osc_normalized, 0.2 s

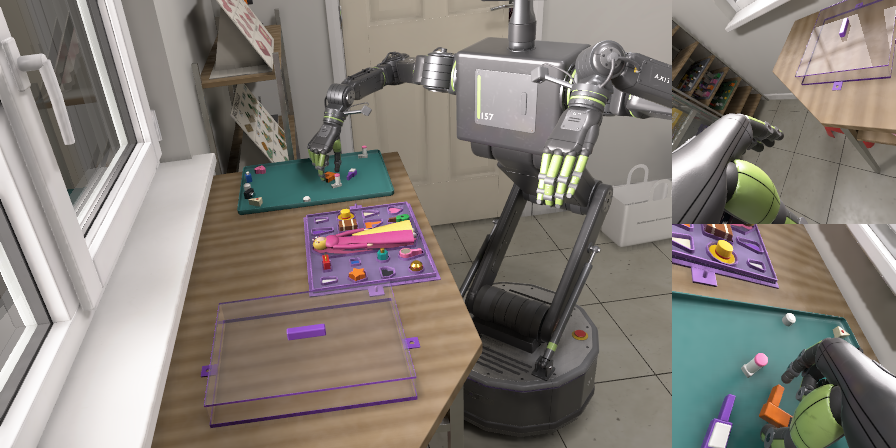R 274 -451 28, 1 0 -100, 100 6 1, 32, tips 15 15 124, 15 79 125, 6 44 74, -10 40 66, -21 39 59. L 453 288 242, 0 0 -100, -100 0 0, 96, tips 15 12 123, 21 -106 124, 4 -106 125, -13 -107 122, -28 -104 102. Base. Camera 1428 668 762, -62 -61 -49, -65 75 -11

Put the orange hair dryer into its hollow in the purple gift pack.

[-0.003, -0.002, -0.033, 0.000, 0.000, 0.000, 0.51, -0.005, 0.015, 0.000, -0.005, -0.016, 0.000, 0.005, -0.002, 0.005, 0.000, -0.001, 0.009, 0.000, -0.004, 0.011, 0.000, 0.000, 0.000, 0.000, 0.000, 0.000, -1.00, 0.000, 0.000, 0.000, 0.000, 0.000, 0.000, 0.000, 0.000, 0.000, 0.000, 0.000, 0.000, 0.000, 0.000, 0.000, 0.000, 0.000, 0.000]
